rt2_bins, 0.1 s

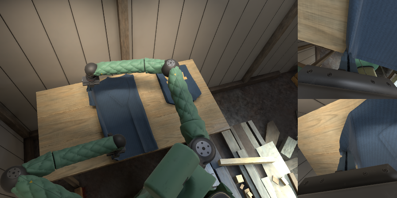R 924 -152 135, 10 20 -98, -46 -86 -22, 3. L 466 33 62, 10 20 -97, -46 -86 -22, 4. Base. Camera 65 222 1430, 34 -41 -85, -71 -70 5

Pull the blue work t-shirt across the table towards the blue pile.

0 125 121 133 131 127 128 249 127 126 130 131 126 128 247 128 128 128
